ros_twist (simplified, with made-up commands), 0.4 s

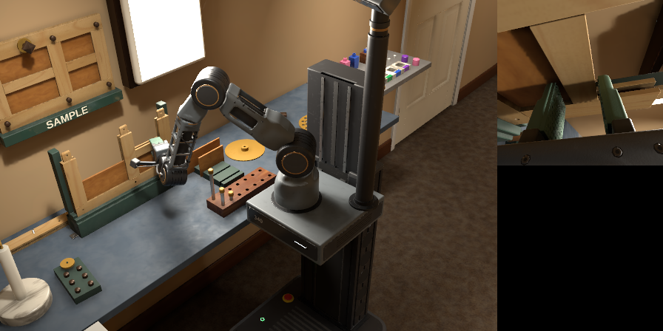R 230 -488 1007, -33 -94 1, -1 1 100, 38. Base. Camera 1062 884 1964, -56 -61 -56, -71 70 -5

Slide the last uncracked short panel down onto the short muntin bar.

twist: {linear: {x: -0.001, y: 0.010, z: 0.000}, angular: {x: 0.00, y: 0.00, z: 0.00}}
gripper: {position: 0.042}
cmd_vel: {linear: {x: 0.000, y: 0.000}, angular: {z: 0.000}}
